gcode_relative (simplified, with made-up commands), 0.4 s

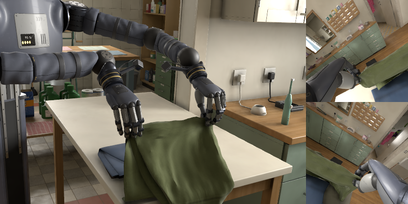R 614 -35 172, 25 4 -97, 88 -42 21, 2, tips 16 41 123, 21 58 126, 4 57 125, -13 51 122, -27 54 109. L 716 185 173, 20 -11 -97, -91 36 -23, 0, tips 15 -43 124, 23 -56 127, 4 -59 124, -13 -51 122, -27 -52 110. Base. Camera 1148 -693 502, -57 78 -28, 80 60 5

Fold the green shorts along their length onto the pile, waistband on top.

T1 G91 G1 X-25.0 Y11.5 Z-19.0 A-1.5 B-3.2 C0.1 S0.0
T2 G91 G1 X-24.5 Y12.0 Z-18.0 A-1.4 B-3.1 C0.2 S0.0
